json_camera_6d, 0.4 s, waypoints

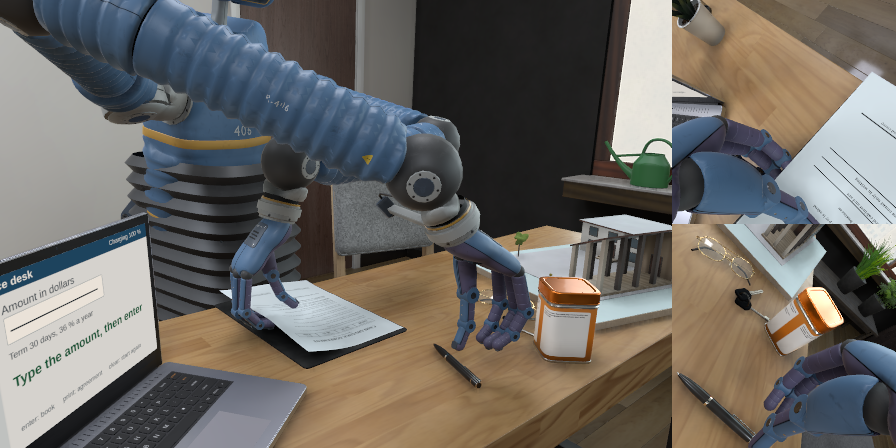R 176 145 672, -5 98 19, 94 -1 33, 24, tips 15 22 145, 23 61 142, 6 61 142, -10 62 137. L -93 134 828, 28 86 42, 78 -46 43, 39, tips 14 -14 145, 23 -68 142, 6 -68 142, -10 -69 137. Camera 362, 1 -97 -24
{"right": {"position": [0.176, 0.145, 0.672], "rotation": [-0.324, -0.194, 0.926, 0.945, -0.015, 0.328], "gripper": 0.024, "thumb": [0.015, 0.022, 0.145], "index": [0.023, 0.061, 0.142], "middle": [0.006, 0.061, 0.142], "ring": [-0.010, 0.062, 0.137]}, "left": {"position": [-0.093, 0.134, 0.828], "rotation": [-0.562, -0.204, 0.801, 0.777, -0.462, 0.428], "gripper": 0.039, "thumb": [0.014, -0.014, 0.145], "index": [0.023, -0.068, 0.142], "middle": [0.006, -0.068, 0.142], "ring": [-0.010, -0.069, 0.137]}}

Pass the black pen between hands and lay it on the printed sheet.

{"right": {"position": [0.176, 0.145, 0.672], "rotation": [-0.324, -0.194, 0.926, 0.945, -0.014, 0.327], "gripper": 0.024, "thumb": [0.015, 0.022, 0.145], "index": [0.023, 0.061, 0.142], "middle": [0.006, 0.061, 0.142], "ring": [-0.010, 0.062, 0.138]}, "left": {"position": [-0.123, 0.136, 0.803], "rotation": [-0.563, -0.203, 0.801, 0.815, -0.295, 0.498], "gripper": 0.040, "thumb": [0.014, -0.014, 0.145], "index": [0.023, -0.069, 0.142], "middle": [0.006, -0.068, 0.142], "ring": [-0.010, -0.070, 0.137]}}
